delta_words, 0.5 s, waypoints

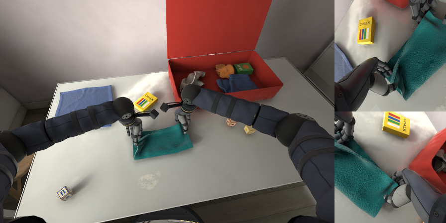R 73 637 364, 18 86 -47, -31 50 80, 32, tips 15 25 124, 20 73 123, 5 72 124, -12 67 122, -27 69 109. L -130 637 310, -3 87 -50, -4 -50 -87, 27, tips 15 -26 124, 21 -68 126, 4 -68 125, -13 -68 122, -28 -70 110. Base. Head 0 54. Camera 666, 0 81 59, 100 0 0

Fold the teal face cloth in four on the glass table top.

R right 0 close 5t500501500i501495502m500497502r500500500l500500500 L right 0 close 1t500500500i500500500m500500500r500500500l500500500 B500500500 E499500
